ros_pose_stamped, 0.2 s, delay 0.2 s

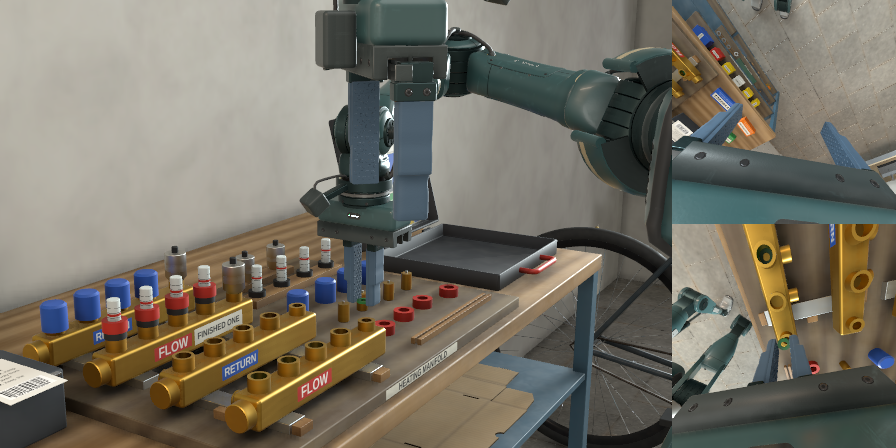R 400 -264 120, 0 -1 -100, 71 -71 0, 17. L 504 230 362, 0 0 -100, 0 100 0, 110. Base. Camera 660 817 480, -20 -95 -24, -98 20 0
right_pose: {position: {x: 0.4003, y: -0.2639, z: 0.1196}, orientation: {x: 0.923, y: 0.384, z: -0.002, w: 0.003}}
right_gripper: {position: 0.0169}
left_pose: {position: {x: 0.5044, y: 0.2302, z: 0.3621}, orientation: {x: -0.001, y: 1.000, z: 0.000, w: 0.000}}
left_gripper: {position: 0.1100}
base: {forward: 0.0000, left: 0.0000, turn_left: 0.000}

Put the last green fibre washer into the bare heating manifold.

right_pose: {position: {x: 0.4365, y: -0.2310, z: 0.1165}, orientation: {x: 0.923, y: 0.384, z: 0.001, w: 0.002}}
right_gripper: {position: 0.0139}
left_pose: {position: {x: 0.5043, y: 0.2303, z: 0.3620}, orientation: {x: -0.001, y: 1.000, z: 0.000, w: 0.000}}
base: {forward: -0.0001, left: 0.0000, turn_left: 0.000}
